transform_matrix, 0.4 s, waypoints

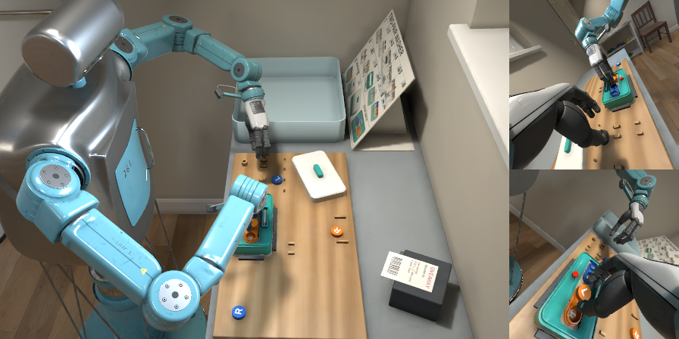R 416 -27 95, 0 0 -100, 8 100 0, 39, tips 19 18 125, 24 71 125, 7 72 125. L 422 197 129, 0 -25 -97, -42 88 -23, 36, tips 15 -22 124, 24 -72 125, 6 -72 125. Base. Camera 513 -891 1067, -7 73 -68, 100 5 -5
right matrix: -0.997 0.079 -0.004 0.416 0.079 0.997 -0.001 -0.027 0.004 -0.001 -1.000 0.095; gripper: 0.039; thumb: 0.019 0.018 0.125; index: 0.024 0.071 0.125; middle: 0.007 0.072 0.125
left matrix: -0.909 -0.418 0.001 0.422 -0.404 0.880 -0.251 0.197 0.104 -0.228 -0.968 0.129; gripper: 0.036; thumb: 0.015 -0.022 0.124; index: 0.024 -0.072 0.125; middle: 0.006 -0.072 0.125
base: 0.000 0.000 0.000

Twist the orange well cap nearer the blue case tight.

right matrix: -0.793 -0.609 -0.001 0.417 -0.609 0.793 -0.001 -0.025 0.001 0.000 -1.000 0.095; gripper: 0.033; thumb: 0.015 0.022 0.125; index: 0.024 0.072 0.125
left matrix: -0.909 -0.417 0.001 0.422 -0.404 0.880 -0.251 0.197 0.104 -0.228 -0.968 0.129; thumb: 0.015 -0.021 0.124; index: 0.023 -0.072 0.125
